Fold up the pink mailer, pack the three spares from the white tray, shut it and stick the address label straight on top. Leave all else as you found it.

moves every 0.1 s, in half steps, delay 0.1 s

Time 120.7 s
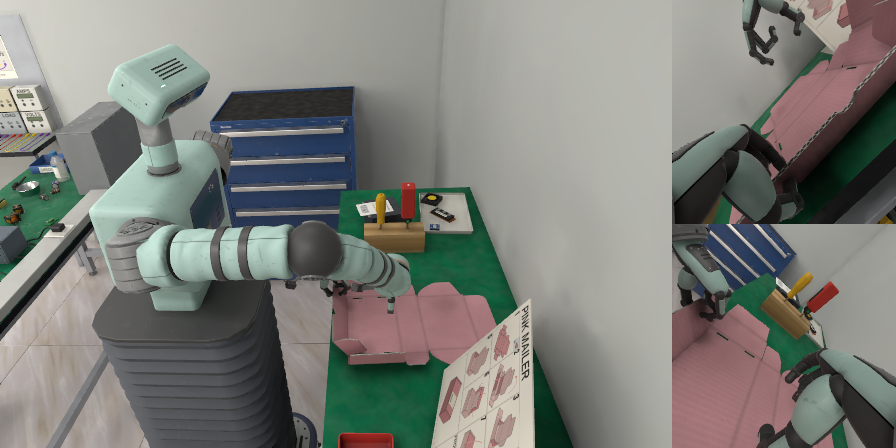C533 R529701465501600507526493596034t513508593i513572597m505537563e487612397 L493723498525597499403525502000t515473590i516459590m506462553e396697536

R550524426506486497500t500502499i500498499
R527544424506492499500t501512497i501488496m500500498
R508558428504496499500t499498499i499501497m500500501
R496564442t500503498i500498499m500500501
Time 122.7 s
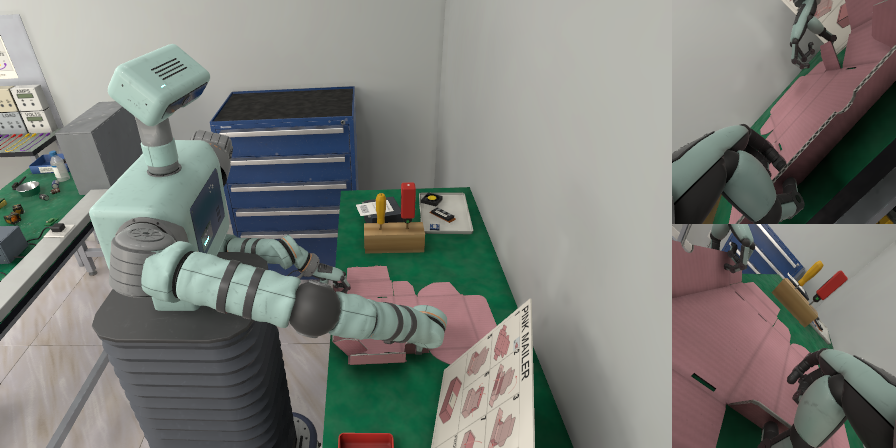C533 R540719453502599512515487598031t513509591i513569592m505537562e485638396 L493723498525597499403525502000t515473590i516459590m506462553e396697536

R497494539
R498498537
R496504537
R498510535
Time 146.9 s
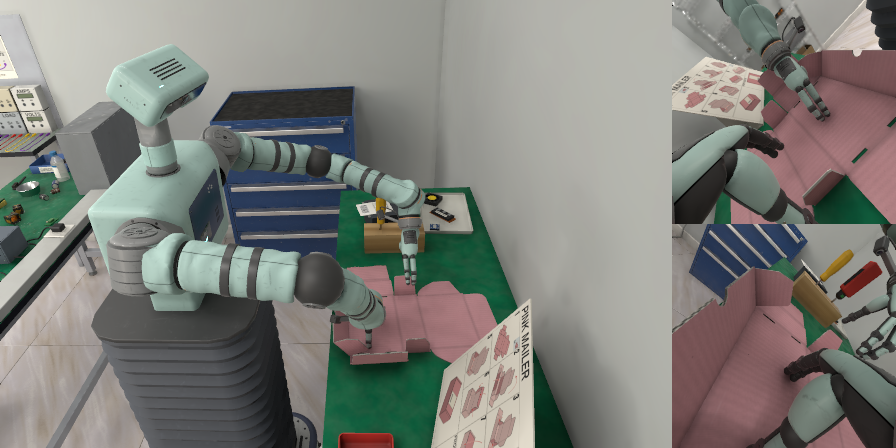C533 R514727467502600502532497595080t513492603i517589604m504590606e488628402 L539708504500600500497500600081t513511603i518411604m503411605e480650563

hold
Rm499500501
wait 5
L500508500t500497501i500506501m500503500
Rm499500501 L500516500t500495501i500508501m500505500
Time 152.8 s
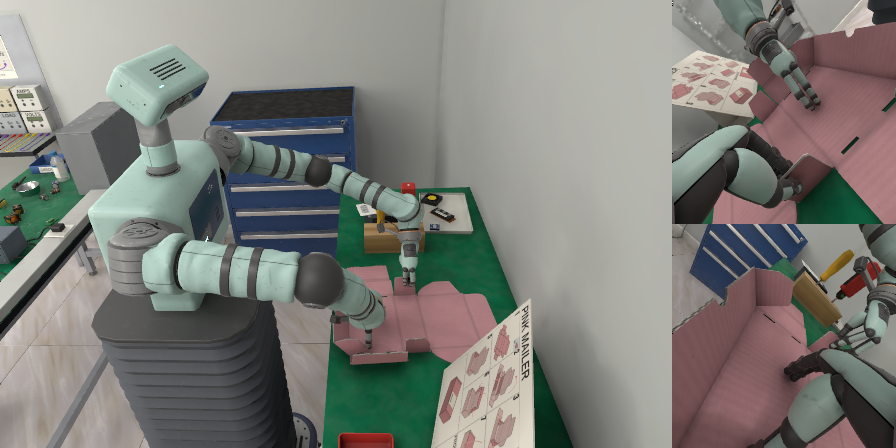C533 R514727467502600502531497595080t513492602i517589604m504590605e488628402 L539718503501600500497500600000t513470604i518460605m503459604e479656560

L474484502501500492500
L472486501499500492500e483490533
L469490499499500492500
L467492500501500492500
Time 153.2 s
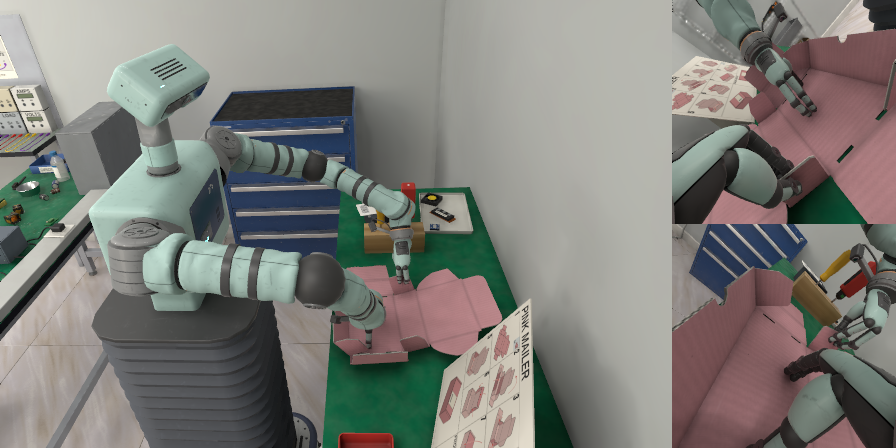C533 R514727467502600503531497595080t514492602i517589604m504590606e488628402 L535716503507600500497500600000t512470604i518460605m503459604e476655566

Rt500502501m498501501 L465496500501502494500
L465500500499502494500
L467504500499500492500
Rt500503500m498501501 L467508500501500492500t506480493m501505498
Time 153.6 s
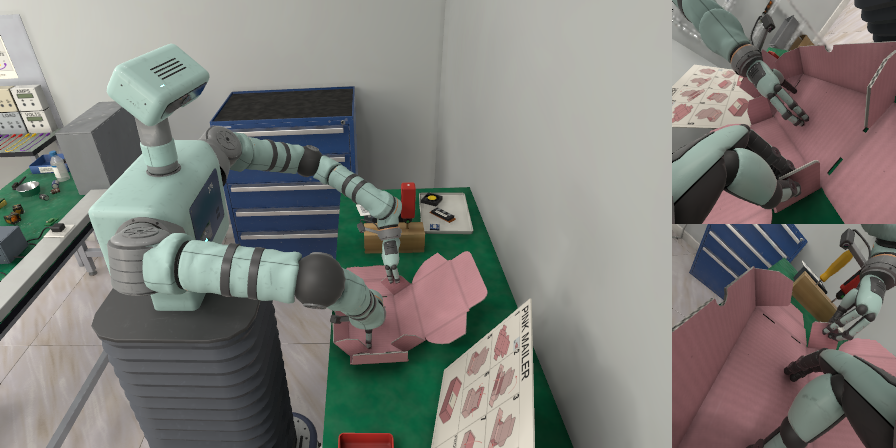C533 R514727467502600502531497595080t513491602i517589604m504589605e488628402 L528715503515599500497500600000t510470604i518460605m503459604e470654573

L469510499501500494500
L471514499501500494500
Rm498501501 L474518500501500494500t507480492
L476522500499500494500
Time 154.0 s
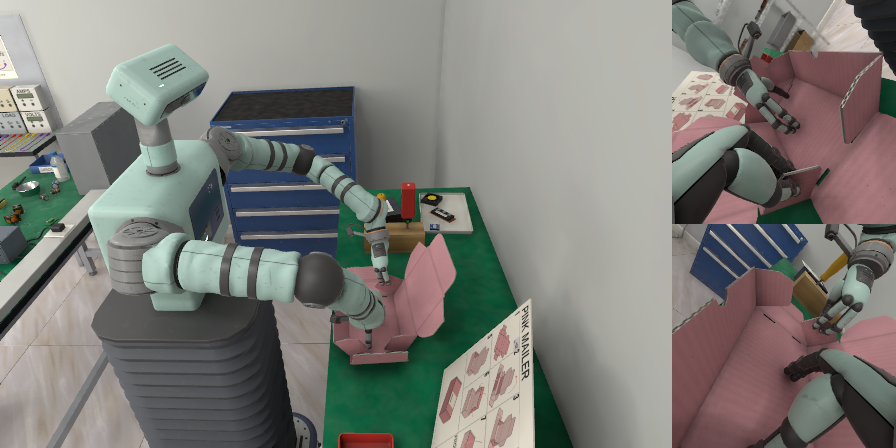C533 R514727467502600502531497595080t513492602i517589604m503590605e488628402 L523717503521598501497500600000t510470604i518460605m503458605e467655576

L482526501499500496500
L490530502
L498534502500500500500
Rt501502501 L502538502
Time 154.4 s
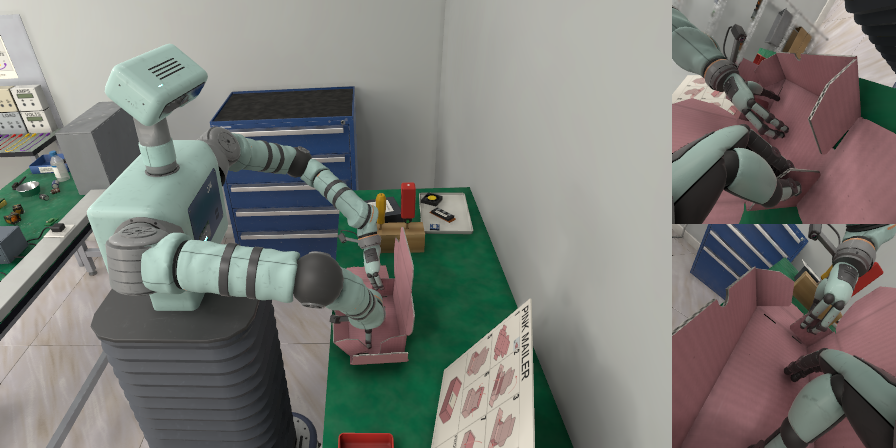C533 R514727467502600502531497595080t512492602i517589604m503590605e488628402 L519721503525597501497500600000t512469604i518460605m503458605e464658577

L507540503
Rt502502501m500500502 L505540503
L505530503
Rt503502500m501500501 L503518504t506480492m501505497
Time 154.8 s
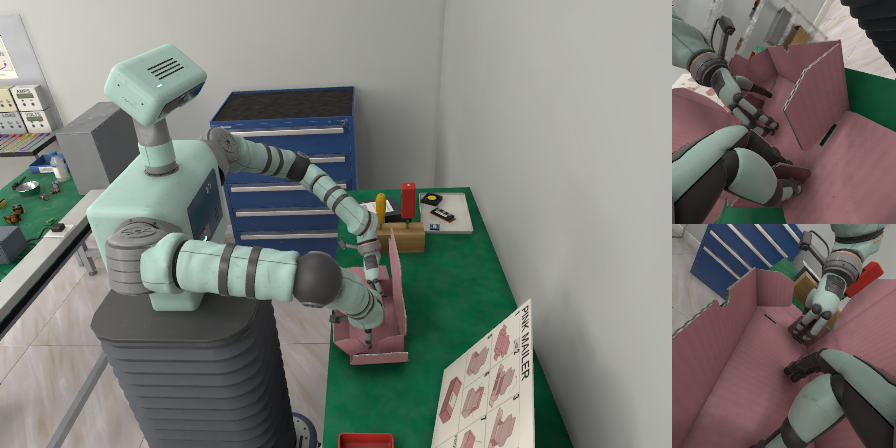C533 R514727467502600502531497595080t512492602i517589604m502590605e488628402 L519727503525597501497500600000t512470604i518460605m503458605e463661576

Lt503480492
hold
hold
hold
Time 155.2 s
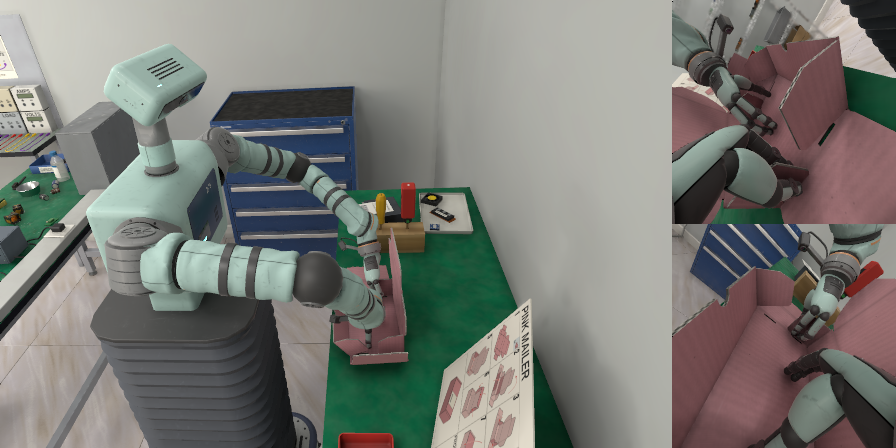C533 R514727467502600502531498595080t513492602i517589604m503590605e488628402 L519727502525597500497500600000t512470605i518461605m504459604e463661575

hold
Rt503501501m501499502
hold
hold
hold
Rt503502500
hold
Rm501499501
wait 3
Rm501498502
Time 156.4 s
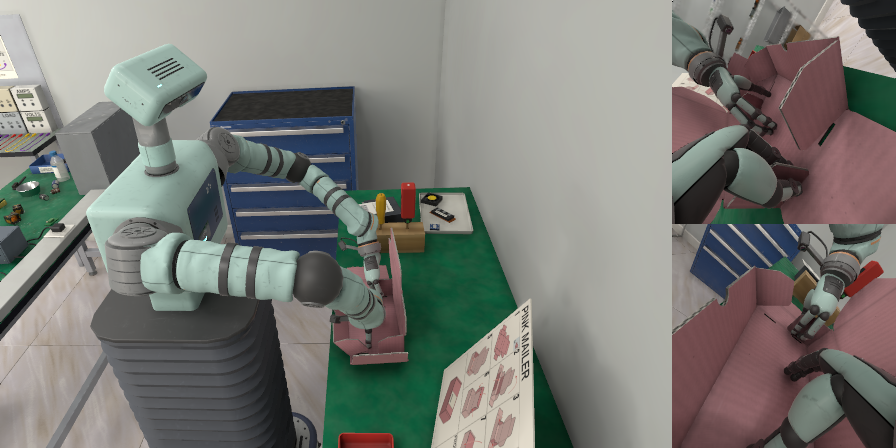C533 R514727467502600502532498595080t513492602i517589604m504590605e488628402 L519727502525597501497500600000t512470605i518461604m504459604e463661575

hold
hold
hold
hold
hold
Rm501497502
Rt503501500
hold
hold
hold
hold
hold
hold
Rm500497502
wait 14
Rm501496501
hold
hold
Rm501496502
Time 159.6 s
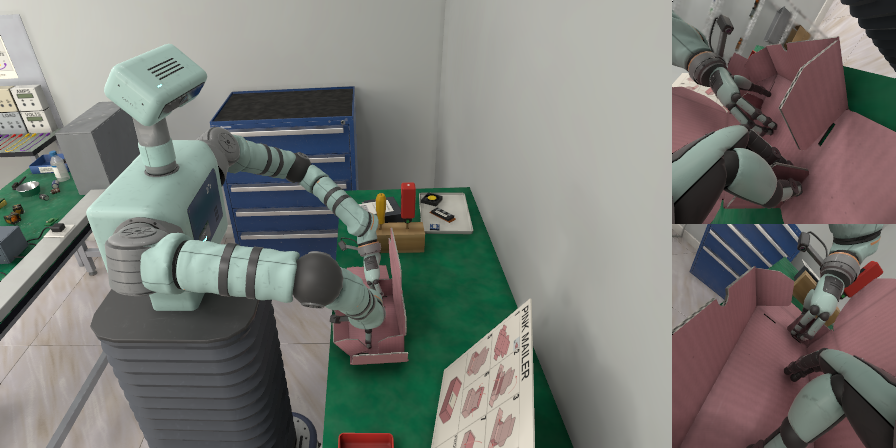C533 R514727467502600502531498595080t513492602i517589604m503590605e488628402 L519727502525597500497500600000t512470605i518461605m504459604e463661575

hold
R497490496499502504500 Lt505469484i497519489m500509495
R499448494502506502500 Lt507461475i496525483m501512492
R501410496508512499500t499498501m500499500 Li496526483
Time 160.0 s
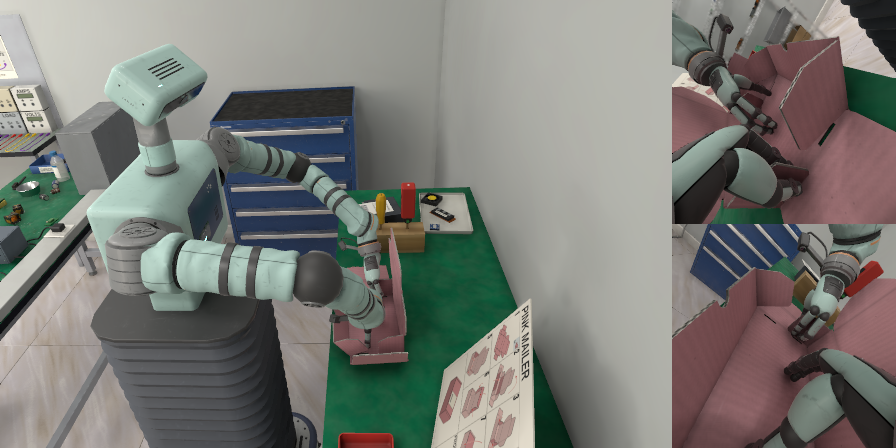C533 R514727467501600502532498595080t515493602i517589604m504588606e488627402 L519727502525597500497500600000t512470604i518461604m505459604e463661576

R497400496511514496500t497497501m499503499 Lt507461475m499512493
R494412503515518493500t497497501
R492430510519522491500e490464463
R491444516523524490500e492490467 L503520504
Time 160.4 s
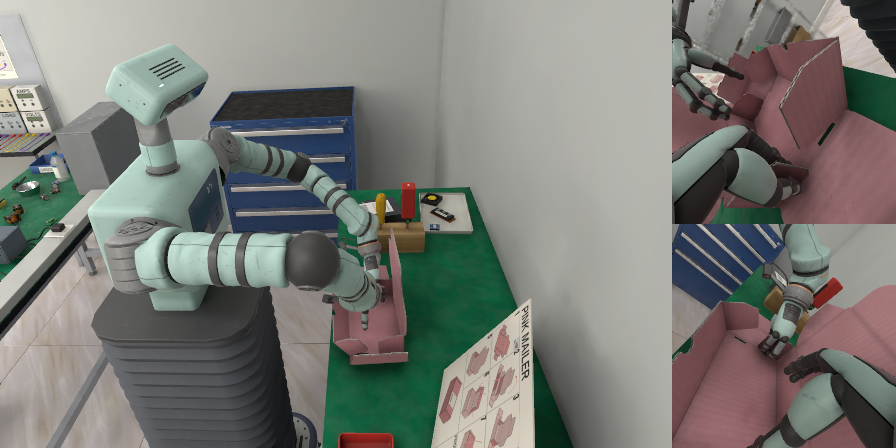C533 R513707467506599510542488590080t513490603i517589604m503589606e487612395 L519727503525597500497500600000t512469604i518461604m503459604e463661576

R493452519523524490500e493504469 L503524504
R504462524522524488500e497518480
R522468531520522486500
R533482537518520489500
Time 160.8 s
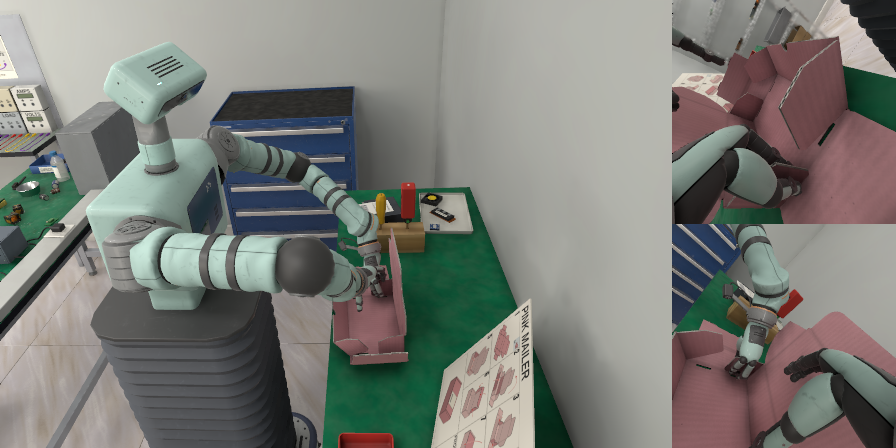C533 R513696471518595524556470578080t513489603i517589604m503589605e485612389 L519727502525597500497501600000t512470604i517462604m503460604e463661575

R543484537514518489500 L503524506
R549494526509512492500
R557500512
R560508504e504514513
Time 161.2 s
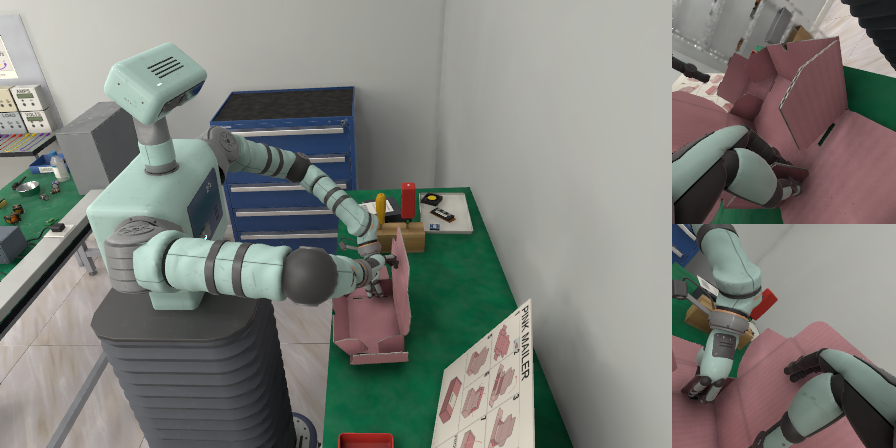C533 R521693478529591530562458567080t513490603i517589604m503588606e487618391 L519727502525597500497501600000t512470604i517462604m503460604e463661575

R562516504m500504499e505520517
R560524504m499505499e503530516
R555528503e500536514
R519516482500498500500m498505499e499516492
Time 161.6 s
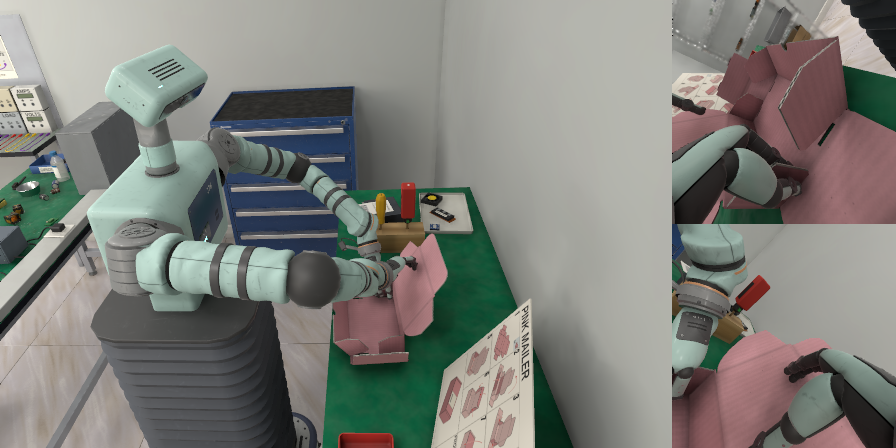C533 R534696479529591531562458566080t513490603i517589604m505588605e487622395 L519727502525597500497501600000t512470604i517462604m503460604e463661576

R471492452496496503500e492478455
R442476433495494505500e484454432
R433472428495494507500m499499500e478448429
R433474428493492507500e471450428
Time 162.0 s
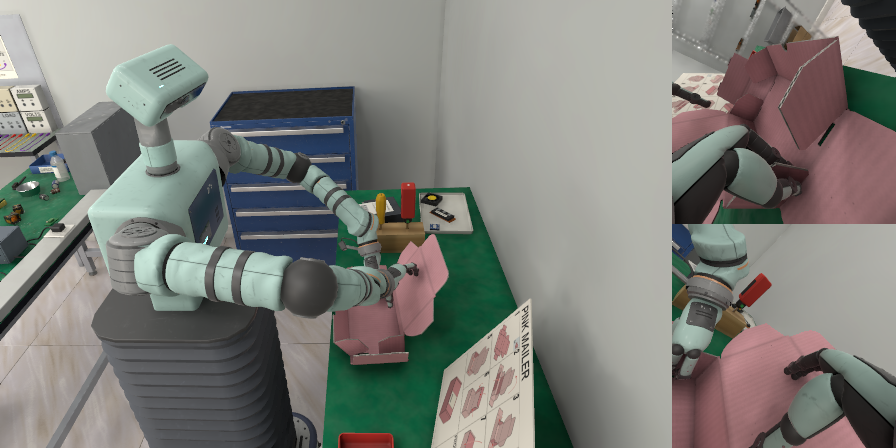C533 R530696470527592530560460569080t513490603i517589604m503593604e485620387 L519727502525597500497501600000t512470604i517462604m503460604e463661576

R435474428493490507500m500498501e465452429
R442480421494490511500e459458428
R454488411495488515500m501498501e448470420
R465496405495486517500e441486417
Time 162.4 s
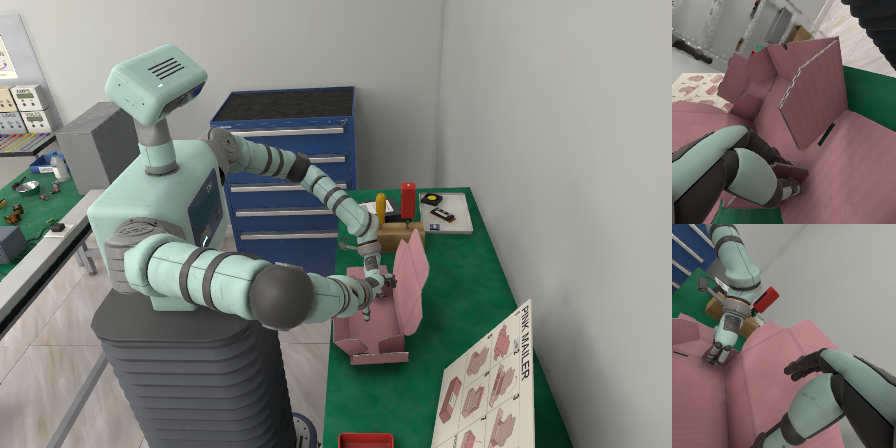C533 R515690454521594527558466574080t513489603i517589604m503591605e478610371 L519727502525597500497501600000t512470604i517462604m503460604e463661576

R473498401495484517500e435496420
R473504401495484519500
R477502402497484519500
R478516408497484519500e438524446 Le499512492
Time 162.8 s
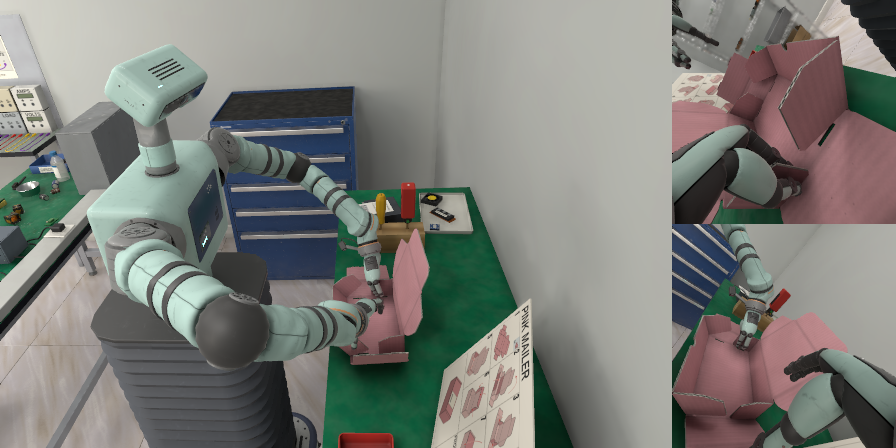C533 R507690432507596526553475581080t513489603i517589604m504590606e463609354 L519727502525597500497500600000t511470604i517462604m503460604e463661576

R481534416495486517500e453532461
R487558439496490511500e479548481
R495584472
R501570494
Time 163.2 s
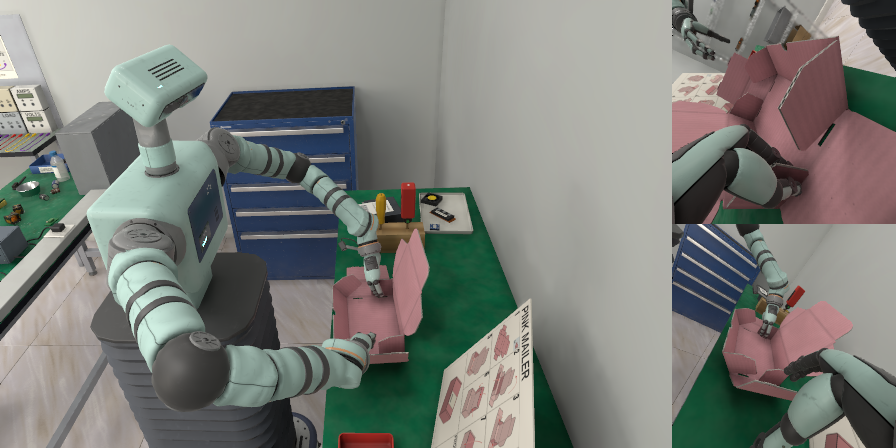C533 R502698414494597524547482586080t513489603i517589604m504590606e453616345 L519727502525597500497500600000t511470604i517462604m503460604e463661575

R502534502
hold
hold
R500498502500500502500
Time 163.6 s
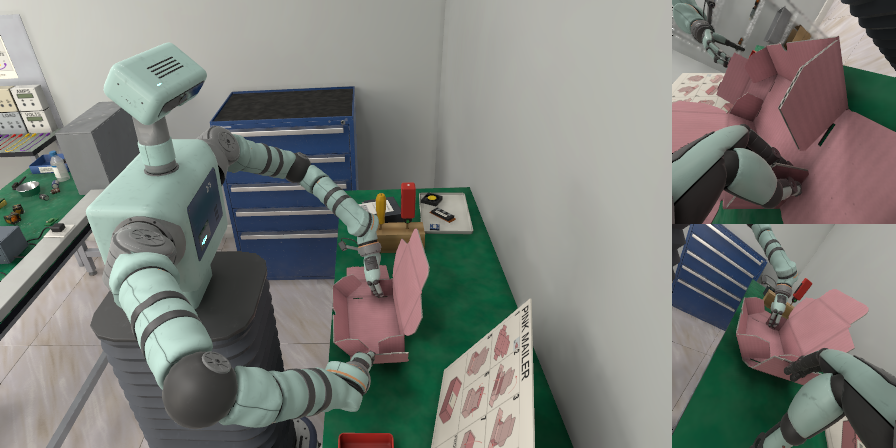C533 R502708413494597523547482587080t513489603i517589604m504590606e454624346 L519727502525597500497500600000t511470604i517462604m504460604e463661575

hold
R503502506
R503514516
R501520528498502500500
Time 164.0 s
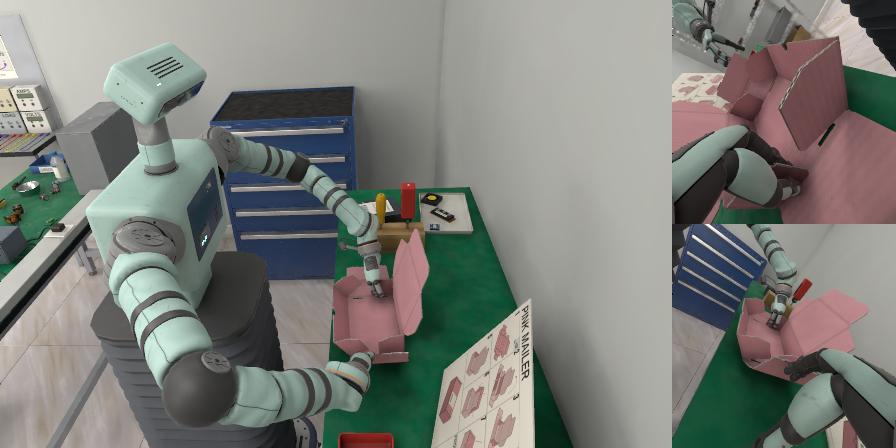C533 R502708413493597524547482587080t513489603i517589604m504590606e454624346 L519727502525597500497500600000t511470604i517462604m504460604e463661575

R498504537498508500500
R497486541500512500500
R497478541500512500500
R497480543500514500500
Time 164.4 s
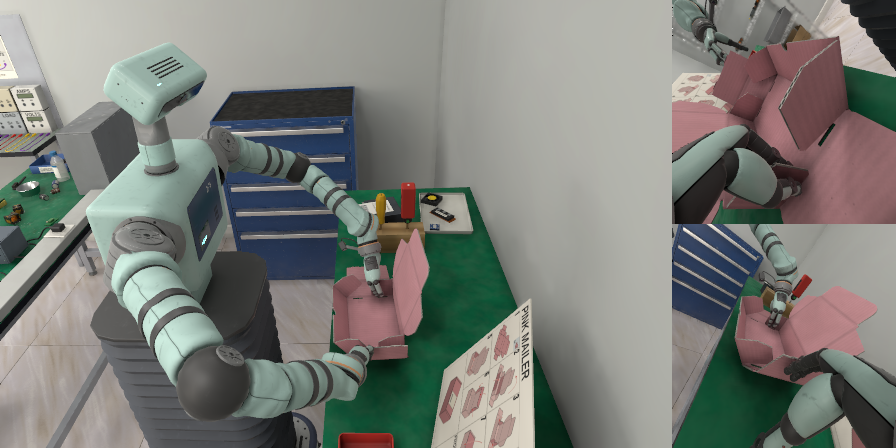C533 R501709420494597524551483584080t513489603i517589604m504590606e458623349 L519727502525597500497500600000t511470604i517462604m504460604e463661575

R496484545498516502500
R493486544496518503500
R493486544496520503500i501501500
R494488546496522503500
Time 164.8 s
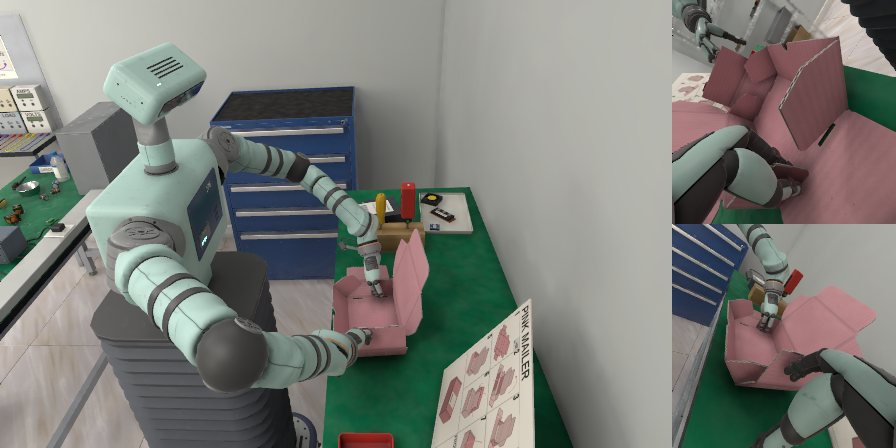C533 R499705431497597523563484576080t513489603i517588604m504590606e467614357 L519727502525597500497500600000t511470604i517462604m504460604e463661575

R494494548494524503500
R494498548492528503500
R494498546492530503500e542488566
R494500546492530503500
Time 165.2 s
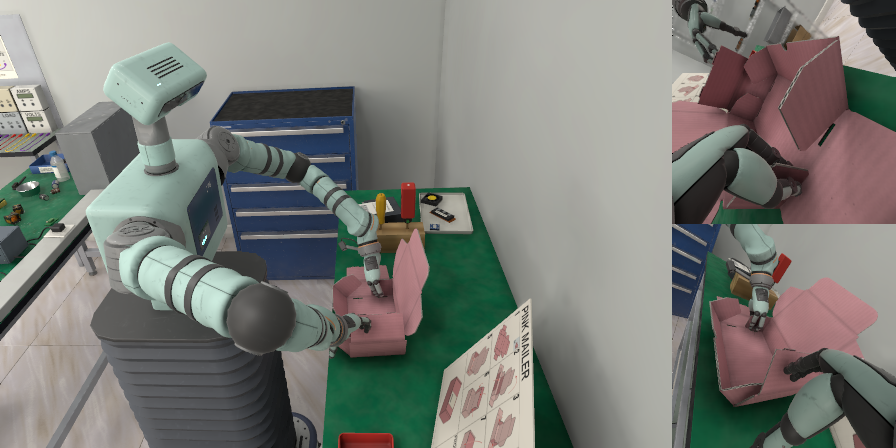C533 R498704440498598520577489562080t513489603i518589604m504590606e476610369 L519727502525597500497500600000t511470604i517462604m504460604e463661575

R493502544492532501500
R493504542493534497500
R492508538495534493500
R494510536496534490500
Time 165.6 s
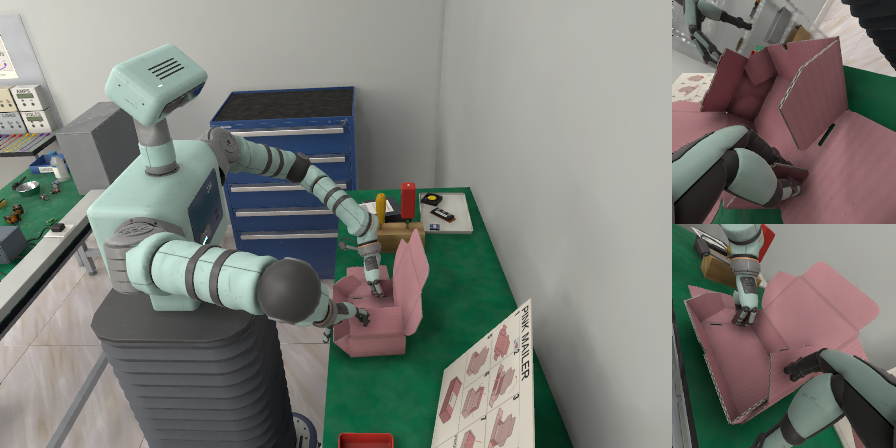C533 R496705449503599515590491542080t513489603i518589604m504590606e483615380 L519727502525597500497501600000t511470604i517462604m504460604e463661575

R496510533496534489500e512574536
R497512531497532484500e502596526
R500514522498526476500e490612512
R501514516499520470500e474622500
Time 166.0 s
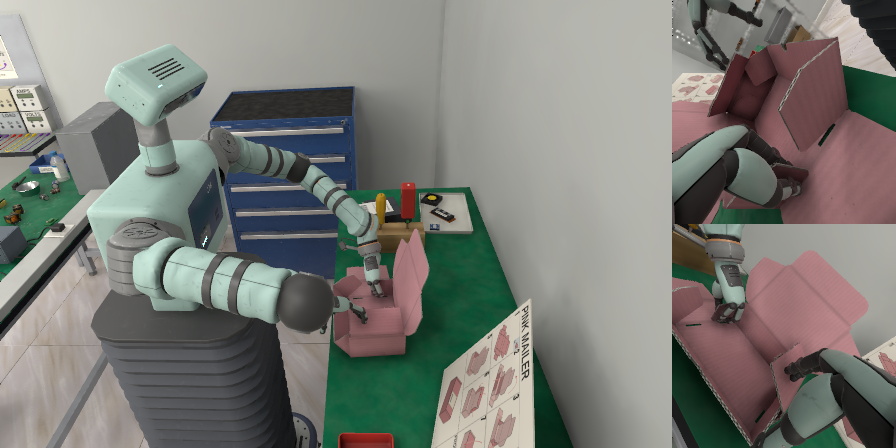C533 R495707455514598510596484521080t513489603i517589604m504590606e485628385 L519727502525597500497501600000t511470604i517462604m504460604e463661575

R502516512498518468500e461628497
R504516510498518468500e451622500
R510514508499516472500e454600504
R520510509499512480500e462568505
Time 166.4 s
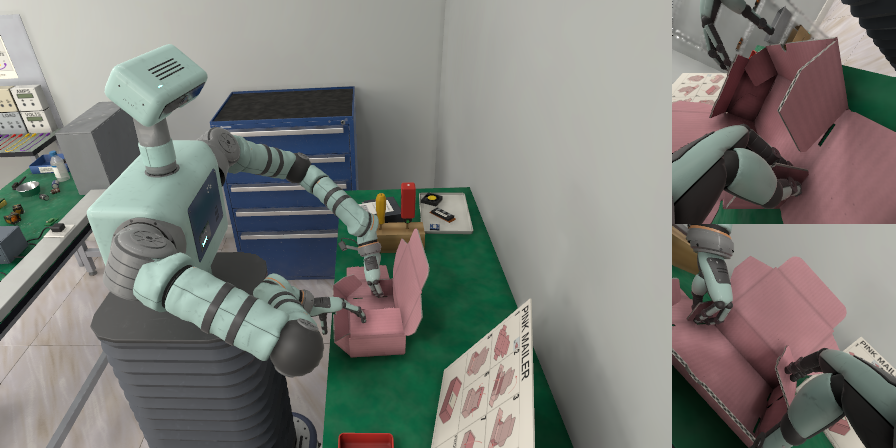C533 R495710457537593504592463508080t513489603i518590604m504590606e477654386 L519727502525597500497501600000t511470604i517462604m504460604e463661575

R528506507499508494500e480532501
R535502504501502506500e502496500
R537500504500500510500i501499500e514478500
R538498506500500510500e517472503
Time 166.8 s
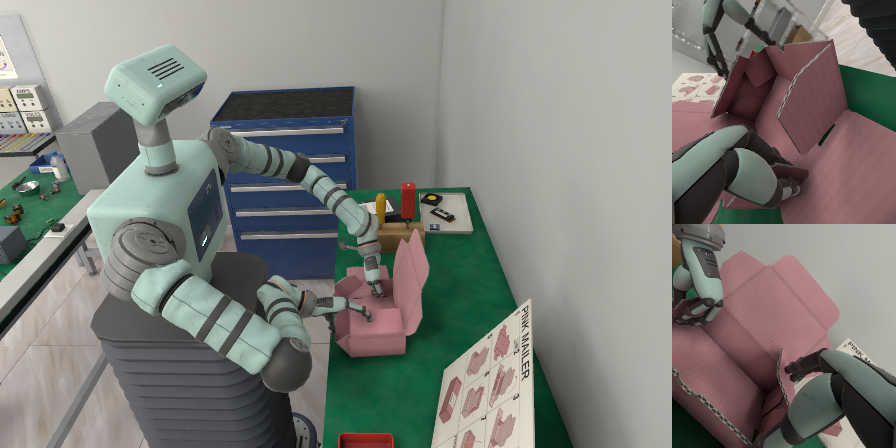C533 R501711458542591501591458502080t513489603i518590604m504590606e474660387 L519727502525597500497501600000t511470604i517462604m504460604e463661575

R536498506500500514500
R532502507499500518500i500499500
R523508506497500527500
R517512507494500534500t501502501
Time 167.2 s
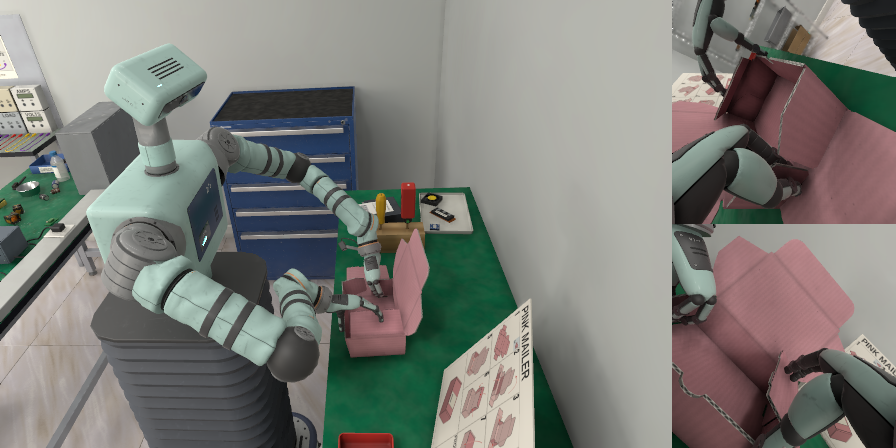C533 R506711459533594501594467502080t512488603i518589604m504590606e477655387 L519727502525597500497501600000t511470604i517462604m504460604e463661575

R513516504490502536500i500498500e520472519
R511520502486506535500i500500501
R509522503486508527500t502503501i500501500m500499500
R507524503489510520500
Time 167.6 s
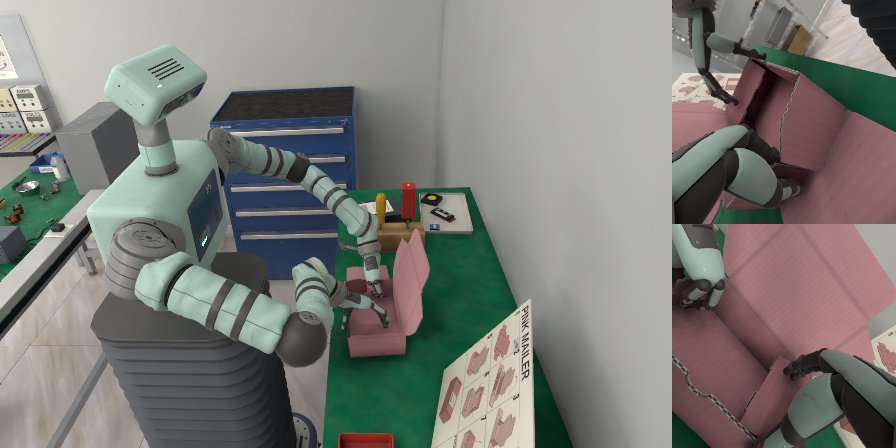C533 R508714460509599494600491502080t512488603i518588604m504591605e480650391 L519727502525597500497501600000t511470604i517462604m504460604e463661575

R506522497489510518500t502504501
R504518489487508517500m499497500
R502514486490506512500t502505502m498497501
R500508486493500505500
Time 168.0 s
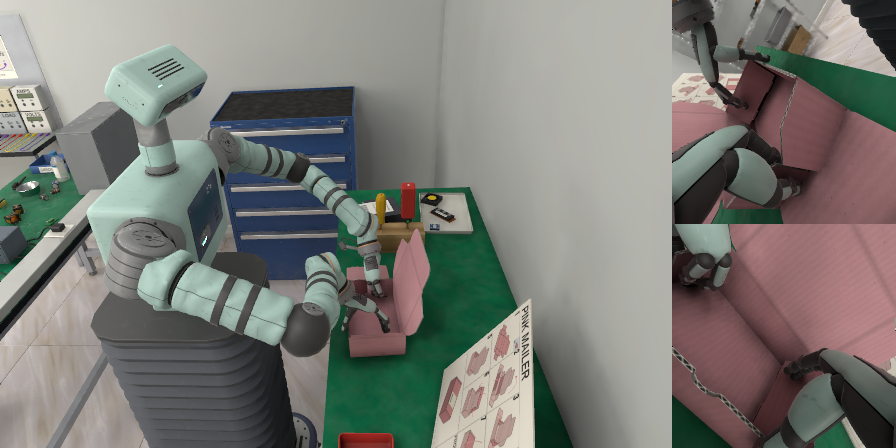C533 R508718459494599484600505495080t514489603i518589604m505591604e481650396 L519727502525597500497501600000t511470604i517462604m503460604e463661575

R502506486486490502500t500504501m497496501
R503506483480480501500t499505501
R505506485476476502500t498504501m496494501
R505504485474476502500m496494502
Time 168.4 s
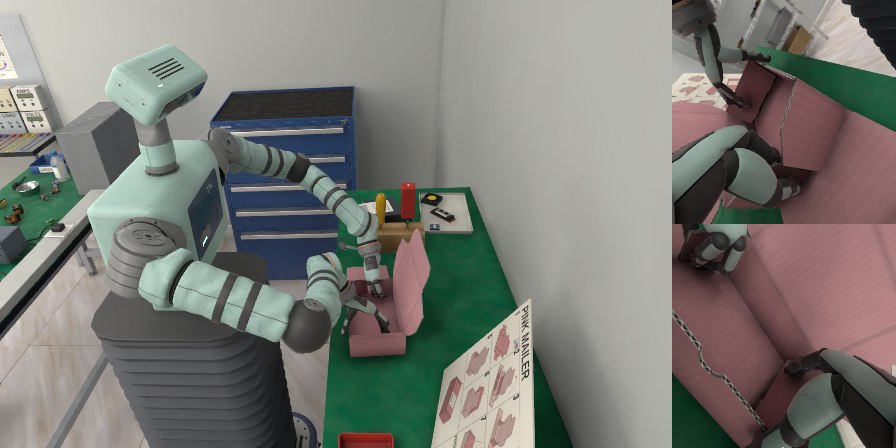C533 R507718457495597475600506503080t515490603i518589604m507592604e482649396 L519727502525597500497501600000t511469604i517461604m503460604e463661575

R504504485474476500500t497502500m495495502
R503502483474476500500m495495502
R505502483476476502500m494495501
R505504483476476502500
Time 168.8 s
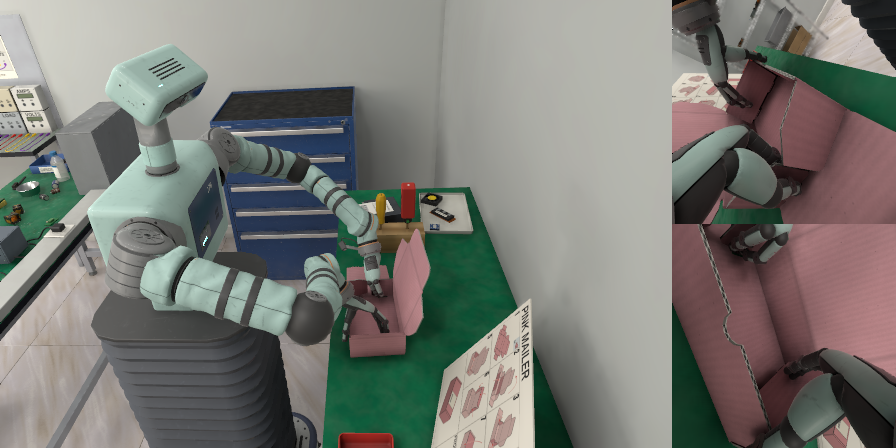C533 R507718455501590457597509522080t513492603i518589604m507590605e483647399 L519727502525597500497501600000t511469604i517461604m503460604e463661575

R503504483474476500500e506486513
R505502483474476500500m493495501
R507502483476478500500m493494501
R507500485476478500500t499501499m493493501
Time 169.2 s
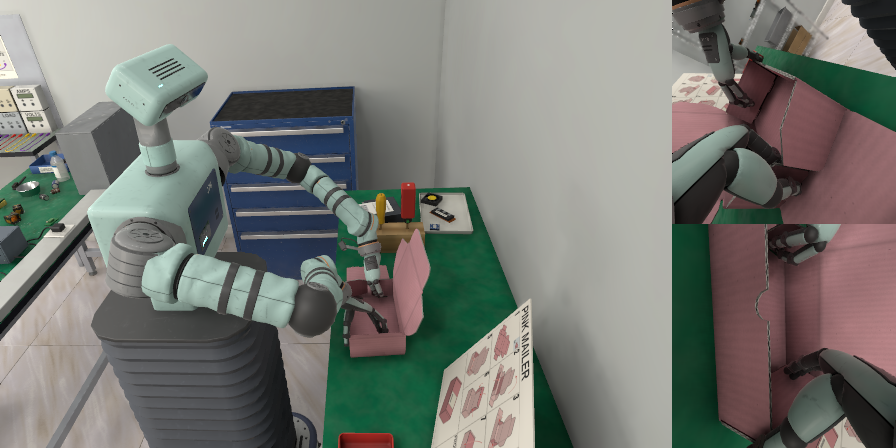C533 R507718453511581443591516539080t513492603i518589604m506591605e485644402 L519727502525597500497501600000t511469604i517461604m503459604e463661575

R509500484474476500500m493493501
R511500484474476500500t499502500
R511502484474476500500t500499501m495493502
R511502484474478500500t501498501m496493502
